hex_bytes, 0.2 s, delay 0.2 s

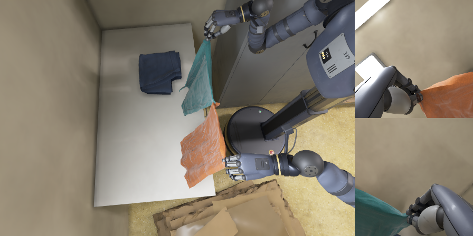R 117 677 596, -50 86 -9, -86 -51 -7, 0, tips 14 38 124, 22 50 126, 3 48 125, -13 47 122, -28 49 109. L 155 676 80, -51 86 3, 86 51 4, 0, tips 23 -44 123, 23 -56 127, 6 -42 121, -12 -47 122, -28 -49 109. Base. Camera 2025, -2 94 33, 100 2 0

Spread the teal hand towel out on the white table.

800800800800800800FF0800800800800800800800800800800800800800800800800800800800800800FFF8008008008008008008008008008008008008008008006BE7FE82B
